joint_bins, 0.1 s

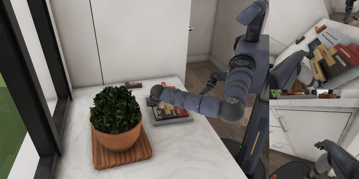R joints -31 21 -10 125 55 -63 -12, 236 -73 712, -33 49 -81, 83 56 -1, 96, tips 15 -12 123, 21 106 124, 4 106 125, -13 107 122, -28 104 102. L joints 85 91 -89 102 118 -62 -52, 435 418 939, -1 -1 -100, -57 82 0, 84, tips 15 2 125, 23 -96 126, 6 -96 125, -10 -43 56, -22 -42 51. Torso joints 654. Base. Camera 100 1248 1649, 41 -74 -53, -89 -46 -6

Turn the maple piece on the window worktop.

128 128 128 128 128 128 128 255 128 128 128 128 128 128 128 128 128 128 128 128 128 128 128 127 128 127 127 128 129 127 182 128 128 128 128 128 128 128 128 128 128 128 128 128 128 128 128 128 128 128
